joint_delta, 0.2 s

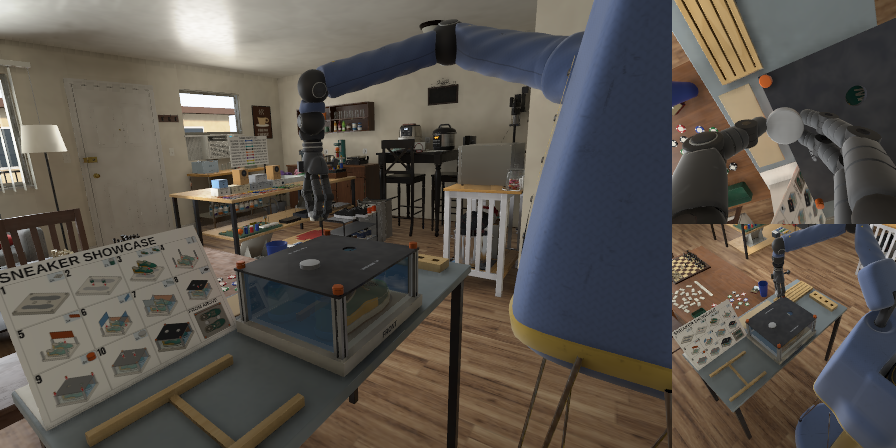R joints 115 30 -119 98 -71 19 -3, 807 -170 265, 0 1 -100, -93 37 0, 40, tips 0 -32 176, 15 30 178, -15 30 178. Torso joints 735. Base. Camera 54 610 476, 64 -74 -23, -76 -65 -4

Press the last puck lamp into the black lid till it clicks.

R517521512575495499551485t500519494i500486496m500486496 B500500500
